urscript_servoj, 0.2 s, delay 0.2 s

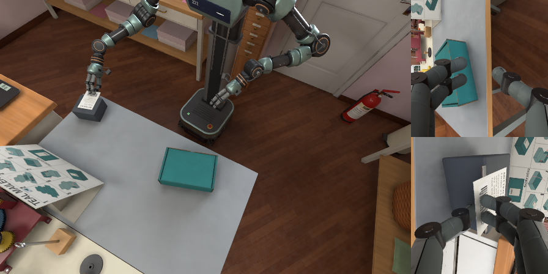R joints 14 28 69 76 -40 -60, 657 -373 79, 79 35 -50, 45 21 87, 0, tips 0 -9 145, 12 9 146, -12 9 146. L joints -41 53 140 19 -34 38, 396 236 168, 73 -34 -60, -64 0 -77, 30, tips 0 24 145, 12 -23 147, -12 -23 147. Torso joints 771. Base. Camera 909 453 914, -40 -19 -90, -54 84 7
servoj([0.2368, 0.4897, 1.1981, 1.3244, -0.7036, -1.0392]) # right
rq_move(254) # right
set_thumb([0.000, -0.009, 0.145]) # right
set_index([0.012, 0.009, 0.146]) # right
set_middle([-0.012, 0.009, 0.146]) # right
servoj([-0.7139, 0.9265, 2.4405, 0.3362, -0.5963, 0.6710]) # left
rq_move(193) # left
set_thumb([0.000, 0.024, 0.145]) # left
set_index([0.012, -0.023, 0.147]) # left
set_middle([-0.012, -0.023, 0.147]) # left
set_torso([0.771])
set_base([0.000, 0.000, 0.0000])

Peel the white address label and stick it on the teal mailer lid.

servoj([0.1891, 0.5315, 1.2701, 1.3355, -0.7034, -0.9909]) # right
rq_move(255) # right
set_thumb([0.000, 0.003, 0.139]) # right
set_index([0.012, -0.001, 0.142]) # right
set_middle([-0.012, -0.001, 0.142]) # right
servoj([-0.7194, 0.9292, 2.4452, 0.3252, -0.5953, 0.6808]) # left
rq_move(194) # left
set_middle([-0.012, -0.024, 0.147]) # left
